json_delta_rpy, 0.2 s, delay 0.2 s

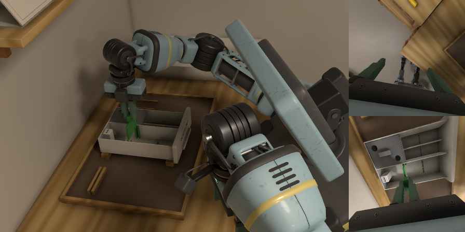R 531 -422 152, 0 0 -100, -89 46 0, 11. L 412 131 282, 0 0 -100, 0 -100 0, 110. Base. Camera 586 615 903, -14 -79 -60, -97 23 -7

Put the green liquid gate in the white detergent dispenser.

{"right": {"position": {"x": 0.0, "y": -0.2, "z": -3.6}, "grip": 0.00}}
